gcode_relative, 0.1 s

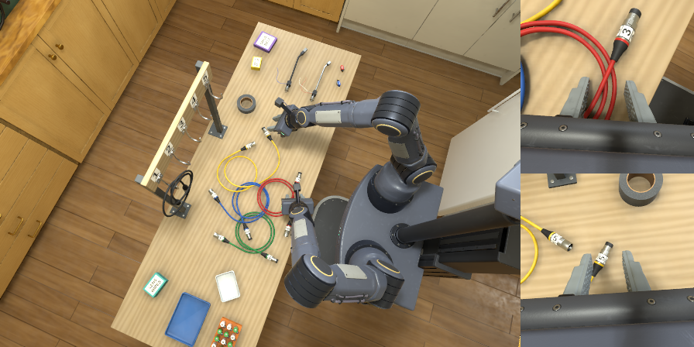R 556 -223 98, 57 -5 -82, -9 -100 0, 36. L 380 0 16, 20 -48 -85, -92 -38 0, 43. Base. Camera 403 282 1222, 11 -26 -96, -93 -37 -1

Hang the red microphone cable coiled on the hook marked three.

T2 G91 G1 X0.0 Y0.0 Z0.0 A0.0 B0.0 C0.0 S2.8
